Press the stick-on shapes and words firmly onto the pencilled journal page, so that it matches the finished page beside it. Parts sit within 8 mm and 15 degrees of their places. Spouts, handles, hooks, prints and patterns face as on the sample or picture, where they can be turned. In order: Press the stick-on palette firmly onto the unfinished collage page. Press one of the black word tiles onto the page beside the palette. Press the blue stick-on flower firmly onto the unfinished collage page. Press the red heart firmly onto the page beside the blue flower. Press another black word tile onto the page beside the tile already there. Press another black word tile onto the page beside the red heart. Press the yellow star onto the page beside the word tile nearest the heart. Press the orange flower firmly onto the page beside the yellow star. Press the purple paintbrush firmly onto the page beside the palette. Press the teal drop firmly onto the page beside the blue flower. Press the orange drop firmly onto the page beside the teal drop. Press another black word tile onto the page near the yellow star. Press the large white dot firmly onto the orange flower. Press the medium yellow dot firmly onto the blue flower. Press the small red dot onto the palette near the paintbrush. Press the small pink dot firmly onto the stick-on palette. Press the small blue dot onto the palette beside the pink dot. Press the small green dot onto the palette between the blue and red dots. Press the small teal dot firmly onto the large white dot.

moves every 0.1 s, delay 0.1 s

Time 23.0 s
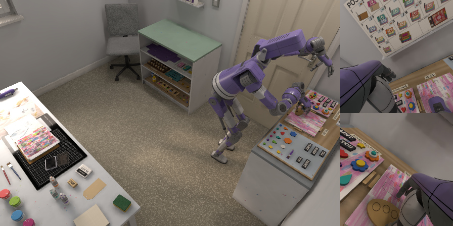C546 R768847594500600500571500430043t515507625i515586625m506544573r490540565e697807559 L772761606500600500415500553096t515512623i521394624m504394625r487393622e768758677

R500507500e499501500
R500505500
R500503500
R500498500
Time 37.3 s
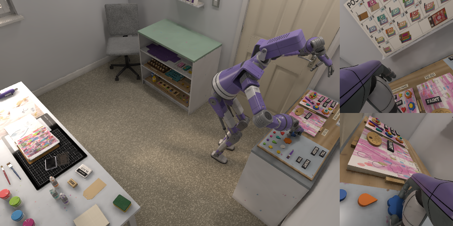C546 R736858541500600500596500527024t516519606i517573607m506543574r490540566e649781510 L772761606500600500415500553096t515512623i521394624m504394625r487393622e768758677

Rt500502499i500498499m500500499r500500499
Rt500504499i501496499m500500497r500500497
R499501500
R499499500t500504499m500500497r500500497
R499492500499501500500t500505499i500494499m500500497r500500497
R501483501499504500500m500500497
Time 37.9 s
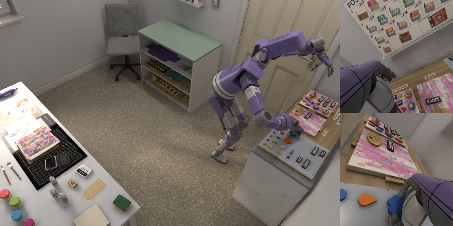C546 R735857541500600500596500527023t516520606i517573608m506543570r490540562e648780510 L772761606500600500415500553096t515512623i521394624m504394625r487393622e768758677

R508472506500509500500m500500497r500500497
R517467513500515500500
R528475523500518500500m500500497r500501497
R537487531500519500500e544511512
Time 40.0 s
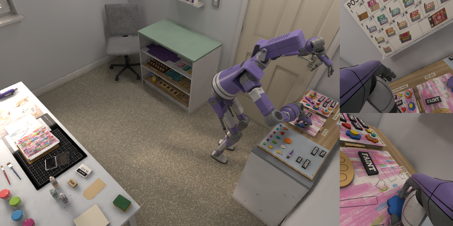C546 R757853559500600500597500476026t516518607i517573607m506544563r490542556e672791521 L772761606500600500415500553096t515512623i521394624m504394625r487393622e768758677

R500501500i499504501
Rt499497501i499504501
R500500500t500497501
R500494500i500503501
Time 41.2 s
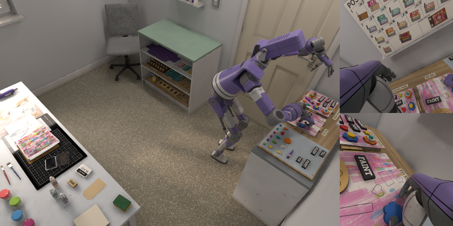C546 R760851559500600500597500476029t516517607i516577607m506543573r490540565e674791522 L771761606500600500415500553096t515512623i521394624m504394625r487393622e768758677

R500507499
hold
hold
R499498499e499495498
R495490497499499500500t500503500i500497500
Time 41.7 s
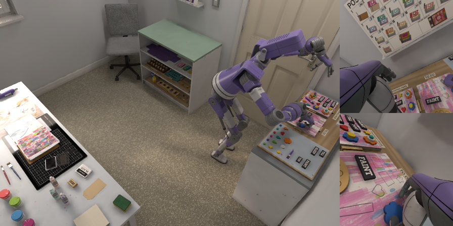C546 R760851559499600500597501476028t516517606i516577607m506544574r490540566e674790522 L771761606500600500415500553096t515512623i521394624m504394625r487393622e768758677

R481482493500496499500t501505500i501495500
R464481488500494500500
R452486483500493500500t500501500i500499500
R447494482500493500500t500502499i500497499m500500498r500501498
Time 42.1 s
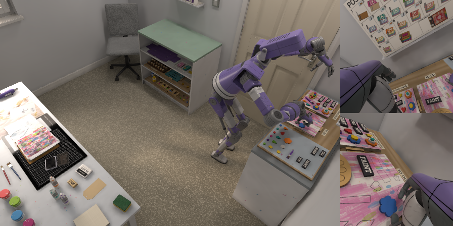C546 R750845555500600500598500482022t517521606i517573607m506544574r490540566e662785514 L772761606500600500415500553096t515512623i521394624m504394625r487393622e768758677

R445500482500493500500t500501500i500499500m500500501r500500501e443485483
R444502481500492501500t500499500i500498500m500500501r501500500
R448507482501492501500t500500501i500500501r500500501
R456513485501493501500
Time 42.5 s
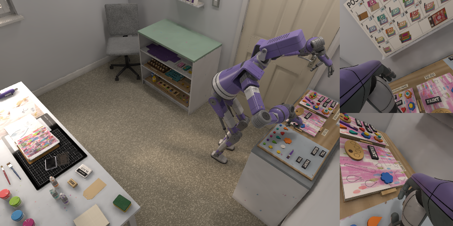C546 R724845546500600500600500494021t516522606i517571607m506544574r490540566e637779509 L772761606500600500415500553096t515512623i521394624m504394625r487393622e768758677

R472517491500494500500t500501500
R488518496500495500500
R497513499
hold
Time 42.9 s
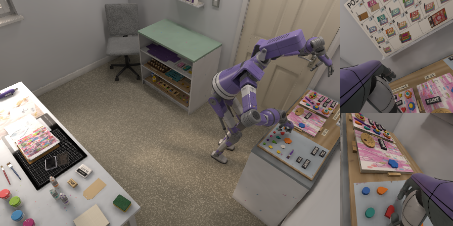C546 R716851544500600500600500501020t516523607i517571608m506544574r490540566e629779509 L772761606500600500415500553096t515512623i521394624m504394625r487393622e768758677

hold
hold
R500507499
R500513499
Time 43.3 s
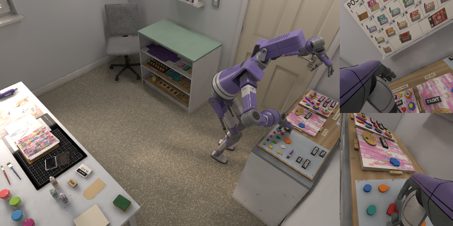C546 R716854543500600500600500501020t516523607i517571608m506544574r490540566e629779509 L772761606500600500415500553096t515512623i521394624m504394625r487393622e768758677

R500514500
R500511500
R500508500
R500505500
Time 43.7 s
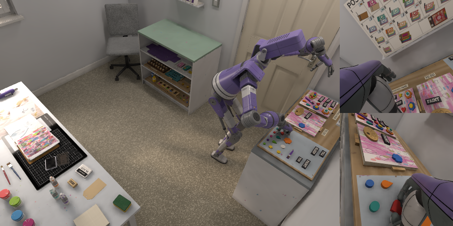C546 R717858543500600500600500501020t516523607i517571607m506544574r490540566e630782510 L772761606500600500415500553096t515512623i521394624m504394625r487393622e768758677

hold
R500502500
Rt501502500i500498501
Rt501505500i500496501
Ri501495501
Ri500495500
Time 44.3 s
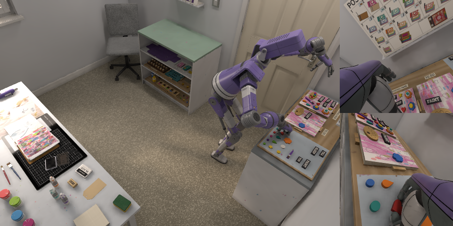C546 R717858543500600500600500501015t517526607i517567607m506544574r490540566e630782510 L772761606500600500415500553096t515512623i521394624m504394625r487393622e768758677

Rt499498500i500498500
Rt500499499
Rt500502499i500497499m500500497r500500497
Rt501505498i501496498
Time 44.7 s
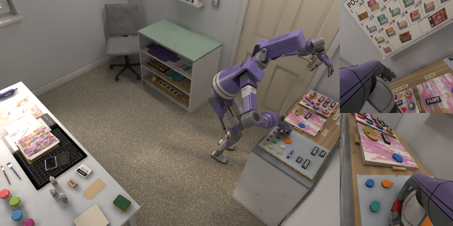C546 R717858543500600500600500501014t517526606i517566607m506544573r490540565e630782510 L772761606500600500415500553096t515512623i521394624m504394625r487393622e768758677

Rt501505499i501495499m500500497r500500497
R499500500t501505499m500500497r500500497
R499498500m500500497
R499492500i501494499m500500497r500500497
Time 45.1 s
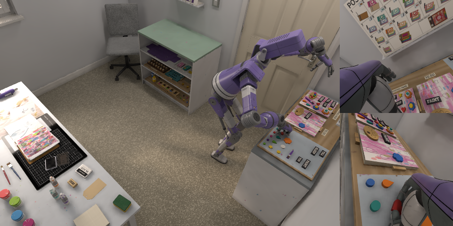C546 R716858543500600500600500501013t518527606i518566607m506544569r490540561e630782510 L772761606500600500415500553096t515512623i521394624m504394625r487393622e768758677

R501485500500501500500m500500497r500501497
R508475504500502500500e506490497
R516471509500502500500t500505498m500500497r500501497
R529474516500503500500
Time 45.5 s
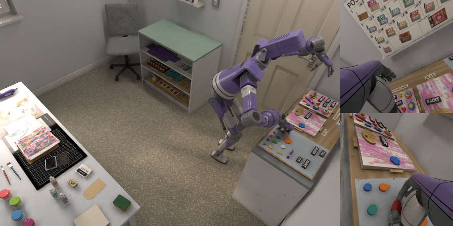C546 R719850544500600500600500499012t518527607i518565608m506544566r490541558e633778509 L771761606500600500415500553096t515512623i521394624m504394625r487393622e768758677

R538484520500503501500
R545491524500503500500m500501498r500501499
R546497525500503500500e554511510
R547499526500504500500e555510514
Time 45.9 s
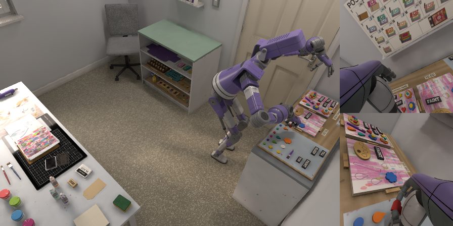C546 R737844555500600500600500494013t518527607i518565608m506545563r490543556e653783511 L772761606500600500415500553096t515512623i521394624m504394625r487393622e768758677

R545500525500504500500e551509517
R545500525500503499500e548509521
R545502524500503499500e546508524
R542506523499503499500e541508525
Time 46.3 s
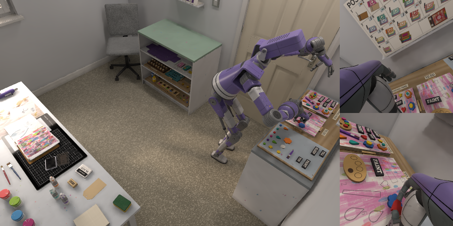C546 R754844564500600500599501490013t518527607i518565608m506545563r490543556e674786520 L772761606500600500415500553096t515512623i521394624m504394625r487393622e768758677

R535509519499503499500
R522512512500503499500
R510514505
R503510501500501500500
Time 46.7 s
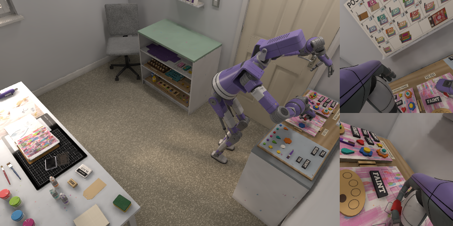C546 R767849571500600500599500485013t518527607i518565608m506545563r490543556e684790528 L772761606500600500415500553096t515512623i521394624m504394625r487393622e768758677

hold
hold
hold
R500505500
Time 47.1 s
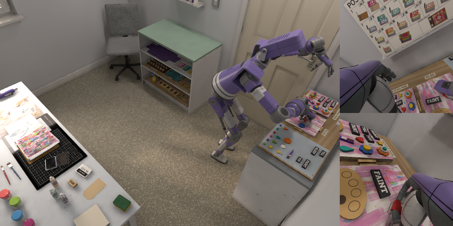C546 R767850571500600500599500485013t518527607i518565608m506545563r490543556e684790528 L772761606500600500415500553096t515512623i521394624m504394625r487393622e768758677

R500509500
R500510500
R500506500500500499500t500503499i500495498
R500503500t500501499i500498499
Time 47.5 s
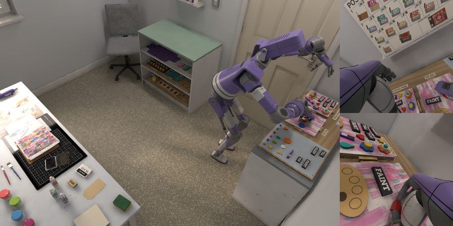C546 R767853571500600500599500485013t518527607i517565608m506545563r490543556e683792529 L772761606500600500415500553096t515512623i521394624m504394625r487393622e768758677

Rt500499500i500501500
hold
Rt500498500i500502500
Rt500497500i500503500
R500501500t499496500i499504501
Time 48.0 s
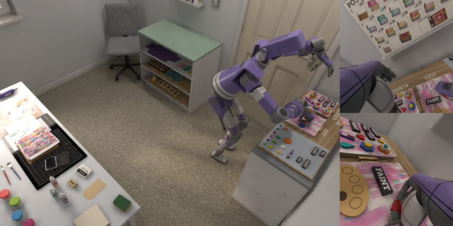C546 R767853571500600500599500485016t518525607i518567607m506545563r490543556e683792529 L772761606500600500415500553096t515512623i521394624m504394625r487393622e768758677

Rt499496500i500504501
R500500500t499497500i500504501
R500494500i500504501
R501487500t500501500
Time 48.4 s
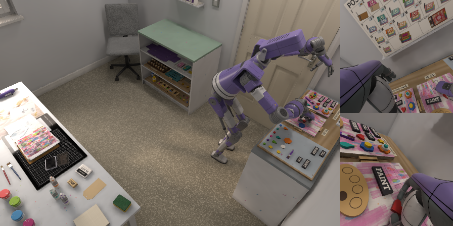C546 R767852571500600500599500485023t517521607i518572608m506545563r490543556e683792529 L772761606500600500415500553096t515512623i521394624m504394625r487393622e768758677

R506489500m500499503r500499503
R510495499t500502500i499499500m500499507r500498506
R509502499i499498499m500498507r500497506
R504506499m500500506r500499506e504499503
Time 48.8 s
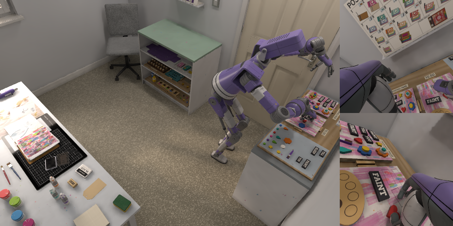C546 R770850571500600500599500485020t517523607i517572608m506543569r490540561e685791529 L772761606500600500415500553096t515512623i521394624m504394625r487393622e768758677

R501508500m500500505r500500504
R500507500r500500503
hold
hold
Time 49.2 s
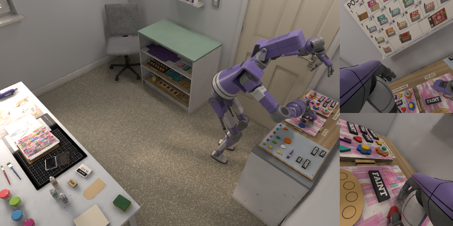C546 R770852571500600500599500485019t516523605i517571607m506543574r490540565e685791530 L771761606500600500415500553096t515512623i521394624m504394625r487393622e768758677

R500505500
hold
R500504499
R500497499500501500500t501499502
R501489495500503500500t501502501i500497500r500500501
R502482482500506500500t501508500i501492500
R504480466500510500500t500512500i501488501
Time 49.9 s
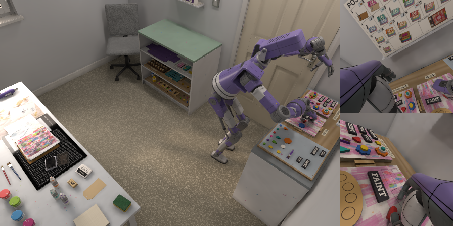C546 R771848567500600500598500481015t517526607i517567608m506543574r490540566e685789529 L772761606500600500415500553096t515512623i521394624m504394625r487393622e768758677

R505486454500512500500t500510500i501489500
R507493447500513500500i501495500e491491489
R507499444500512500500t500504500i500497500e492492491
R507499445500512500500t500494499i500497499r500500499e494495494
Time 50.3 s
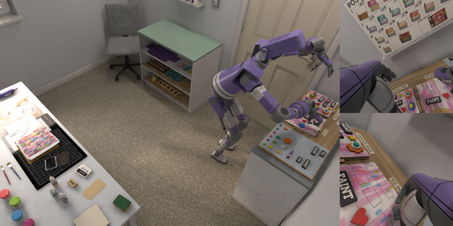C546 R773844546500600500593500463000t517536607i518558608m506543574r490540566e682785524 L772761606500600500415500553096t515512623i521394624m504394625r487393622e768758677

R506500444499513500500t500496500i500499500e496495496
R506500444499513499500t500501500e499496498
R506501444500512499500t500503500e502495499
R507503445500512500500t500504500r500500501e506498503
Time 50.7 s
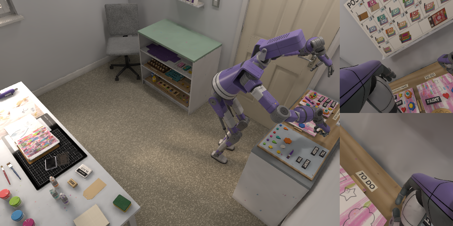C546 R776844526500600500586500449001t517534607i518557608m506543574r490540565e681783523 L772761606500600500415500553096t515512623i521394624m504394625r487393622e768758677

R506508449499513500500t500501499i500498499r500501500e510501507
R506512458499512500500t500501500i500500499
R504516473499510500500t500500499i500498499
R502519490500508499500t501503498i501497498m500500498r500500498
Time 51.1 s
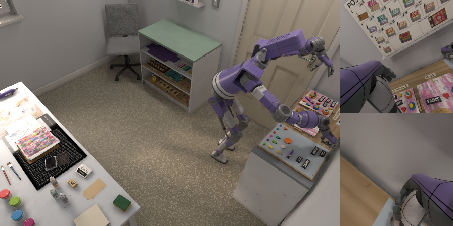C546 R778848505500600500576501435000t517536606i519556607m506543574r490541565e686784527 L772761606500600500415500553096t515512623i521394624m504394625r487393622e768758677

R501519498500505499500t501504498i501495498m500500497r500500497
R500517500t500500501i500502501m500500501r500499501
R500513501499500500500
R499511500
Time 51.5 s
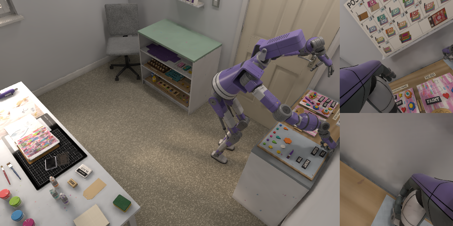C546 R778856504500600500572500430000t518538606i519556607m506543574r490540565e688788530 L772761606500600500415500553096t515512623i521394624m504394625r487393622e768758677

R496506497
R493502493
R491500490
R490500490
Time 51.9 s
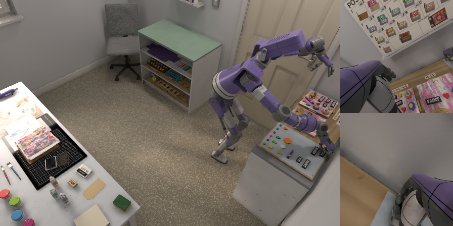C546 R776857502500600500572500430000t518537606i519557608m506543574r490540566e686789529 L772761606500600500415500553096t515512623i521394624m504394625r487393622e768758677

R491500491
R491501490
R491501491
R491500491
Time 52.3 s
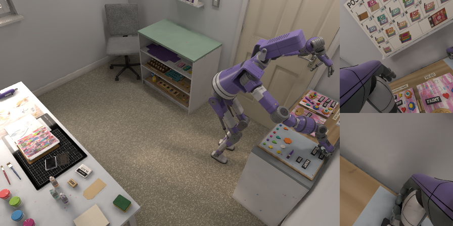C546 R772857498500600500572500430000t518537606i519557608m506543574r490540566e682789526 L772761606500600500415500553096t515512623i521394624m504394625r487393622e768758677

R491500491
R491501491
R491501490
R491500491
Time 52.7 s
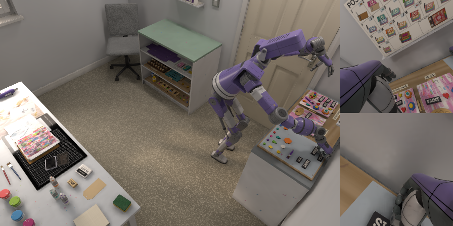C546 R768857494500600500572500430000t518537606i519557608m506543574r490540566e679789524 L772761606500600500415500553096t515512623i521394624m504394625r487393622e768758677

R491500491e493496494
R492500492
R494500494
R498500498
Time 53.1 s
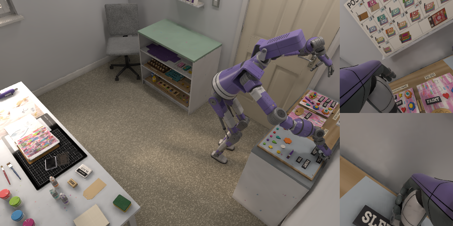C546 R765857491500600500572500430000t518537606i519557608m506543574r490540566e676788522 L772761606500600500415500553096t515512623i521394624m504394625r487393622e768758677

R501497501
R503492502
R502484502
R501478501
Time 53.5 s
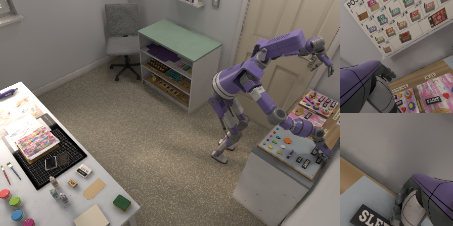C546 R766855491500600500572500430000t518537606i519557608m506543574r490540566e676786521 L772761606500600500415500553096t515512623i521394624m504394625r487393622e768758677

R500484500
hold
hold
hold
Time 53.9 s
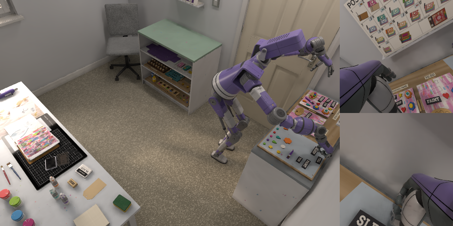C546 R766850491500600500572500430000t518537606i519557608m506543574r490540566e675785520 L772761606500600500415500553096t515512623i521394624m504394625r487393622e768758677

R496499497499500499500t500494500i499506500
R491499493497500497500t499489501i498511500
R485500489497500496500t499487501i498513500
R483502487497500496500
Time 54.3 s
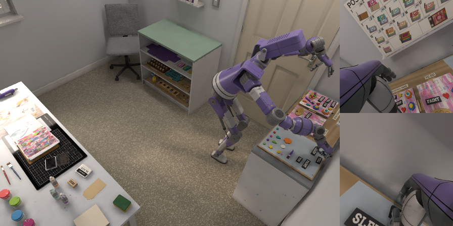C546 R761850488504600496572494430016t517525607i517569608m506543574r490540566e670785518 L772761606500600500415500553096t515512623i521394624m504394625r487393622e768758677

R485504488497500497500t500495500
R491506493497500497500t500498499
R496505497
hold
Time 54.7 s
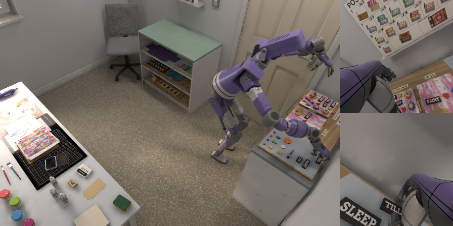C546 R758851485508599493571490431020t517523606i517571608m506543574r490540566e664787516 L772761606500600500415500553096t515512623i521394624m504394625r487393622e768758677

R500500500
hold
R500501500
R501506497500496500500
R503512495500493500500
R502514496500495500500e505502502
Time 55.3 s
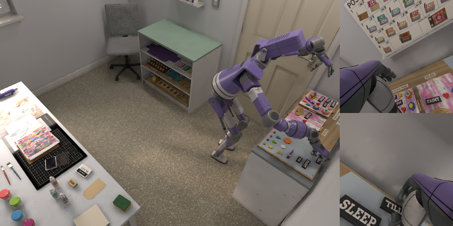C546 R759855484508599493575490435020t517522606i517571608m506543574r490540566e665787516 L772761606500600500415500553096t515512623i521394624m504394625r487393622e768758677

R501512499
R500507500
R500504500
hold
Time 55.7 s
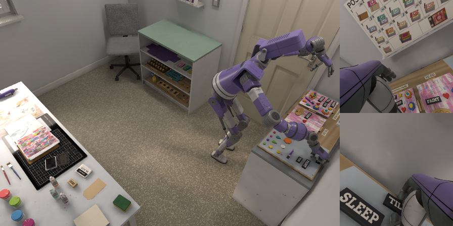C546 R759857484508599493576490436020t517522606i517571608m506543574r490540566e666788517 L772761606500600500415500553096t515512623i521394624m504394625r487393622e768758677

hold
Rt500503500i500497500
Rt501505500i501495500
Ri501495500
Ri501495500
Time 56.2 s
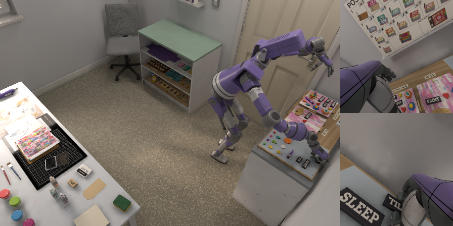C546 R759857484508599493576490435014t517526606i517567608m506543574r490540566e666788517 L772761606500600500415500553096t515512623i521394624m504394625r487393622e768758677

Rt500498501i500499500
Rt500500499i500497498m500500499r500501499
Rt500504498i501494497m500500497r500500497
Rt500506498i501493497
Rm500500497r500500497
Rt500507498i501492497m500500497r500500497
